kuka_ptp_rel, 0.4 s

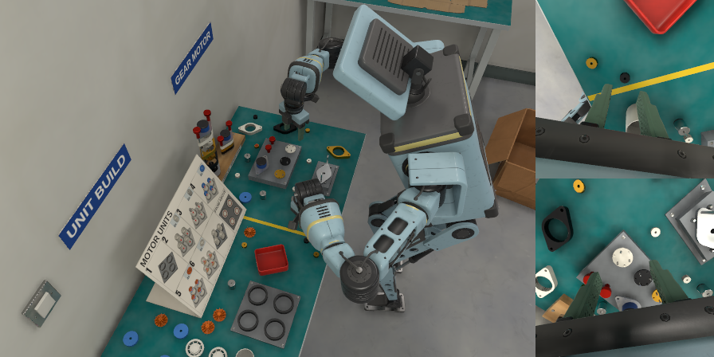R joints 104 32 -74 107 82 -102 25, 472 -123 132, 0 -1 -100, -74 67 -1, 65. L joints 106 62 -87 129 82 -88 -65, 391 263 83, 0 0 -100, 75 -67 0, 34. Torso joints 406. Base. Camera 364 1060 1395, 11 -60 -79, -99 -13 -4

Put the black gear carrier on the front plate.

R: PTP_REL {A1 -1.72, A2 -10.43, A3 -3.84, A4 -10.70, A5 -4.63, A6 3.80, A7 -0.14}
R: GRIP(54.7)
L: PTP_REL {A1 -0.22, A2 -0.11, A3 -0.16, A4 -0.10, A5 -0.19, A6 0.13, A7 0.03}
SET_torso({t1 1.4})
